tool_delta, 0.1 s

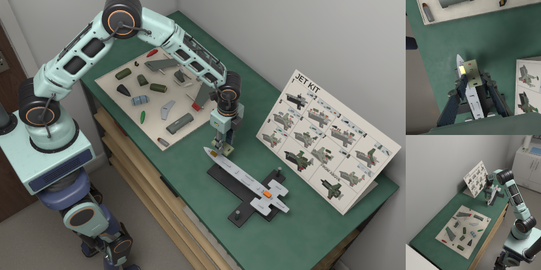R 78 1087 782, 0 100 0, 69 0 72, 37. Base. Camera 1203, 0 80 60, 100 0 0

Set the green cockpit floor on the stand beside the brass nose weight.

R465477504500500499497 B500500500
